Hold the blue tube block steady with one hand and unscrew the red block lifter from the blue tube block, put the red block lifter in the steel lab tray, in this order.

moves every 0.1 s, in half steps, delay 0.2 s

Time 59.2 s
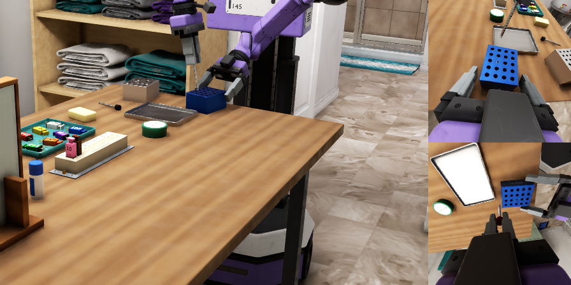C520 R489601675526596487548499588015e443548761 L506625696451553431419500558094e588533714

R445558454486500477500 L573420543
R459550464490500483500 L579420523e586428526
R472538474492500488500 L576428509
R486524486 L561446499
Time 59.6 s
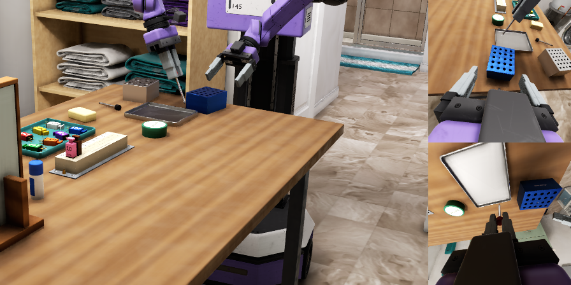C520 R478610667540589478548499588015e442557761 L516613704451553431419500558094e599523716

L545462496
L525476497
R498500499
L504496500
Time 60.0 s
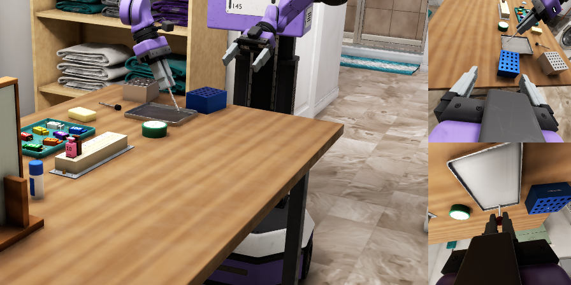C520 R476614664544587476548500588015e443560761 L526605704451553431419500558094e610517721

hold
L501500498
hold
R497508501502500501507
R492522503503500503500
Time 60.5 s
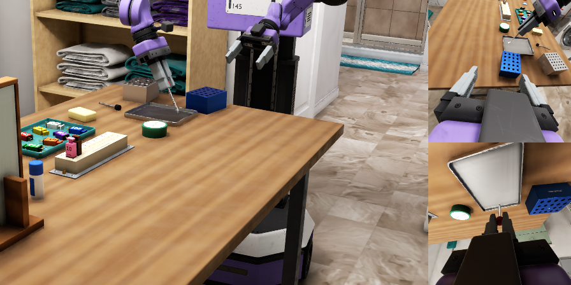C520 R476614664544587476548500588015e443560761 L527604704451553431418500558094e610516721

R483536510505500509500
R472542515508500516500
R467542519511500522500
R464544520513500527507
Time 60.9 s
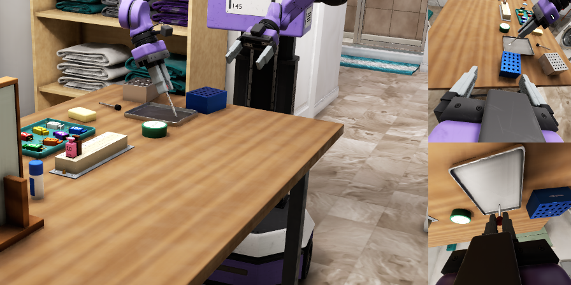C520 R474618665540589478548500587016e443561761 L527604704451553431418500558094e610516721

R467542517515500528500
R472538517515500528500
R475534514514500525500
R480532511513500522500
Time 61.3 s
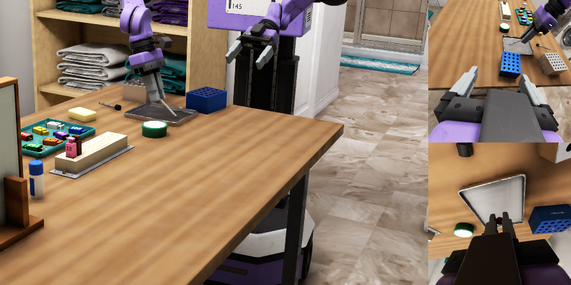C520 R468625668527595485548500588016e446560759 L527604704451553431418500558094e610516721

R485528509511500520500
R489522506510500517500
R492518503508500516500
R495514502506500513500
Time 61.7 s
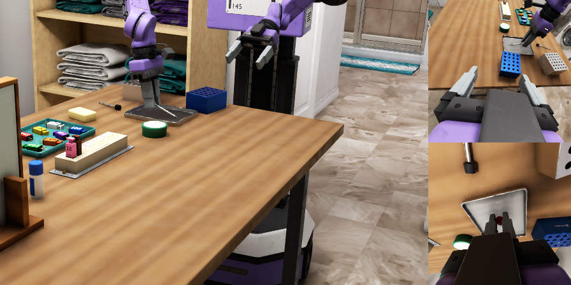C520 R465630670516598492548500588016e450560757 L527604704451553431418500558094e610516721

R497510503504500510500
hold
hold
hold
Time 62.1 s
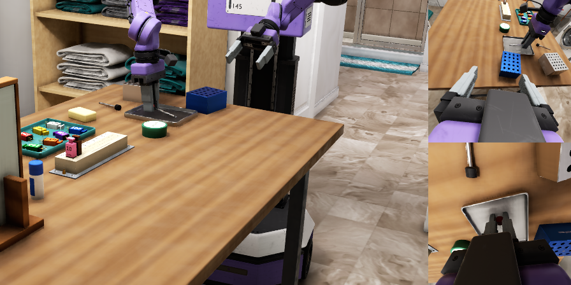C520 R464632670510599494548500588016e452560755 L527604704451553431418500558094e610516721

R500500500500500500513
hold
hold
hold
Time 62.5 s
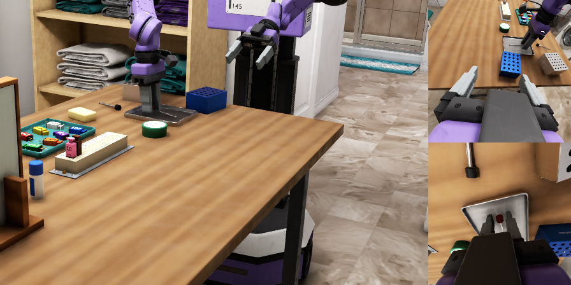C520 R464632670509599495548500588029e452560755 L527604704451553431418500558094e610516721

R500498500
R500482500
R499462502500500500521
R500432511
R504410523500500500540
